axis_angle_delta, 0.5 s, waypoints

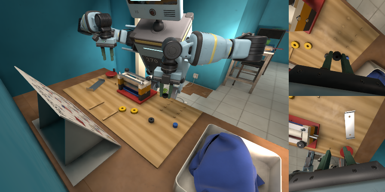R 392 -218 188, 0 0 -100, 34 -94 -1, 39. L 498 221 129, 0 0 -100, -18 98 0, 27. Base. Camera 1002 401 470, -72 -42 -55, -51 86 2

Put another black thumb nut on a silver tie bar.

right position: 0.7 -9.9 -0.2; rotation: -0.02 -0.01 1.00 27.8
left position: -2.2 -11.4 4.5; rotation: 0.00 0.01 1.00 30.2; gripper: 1.1
base: 0.0 0.0 0.0
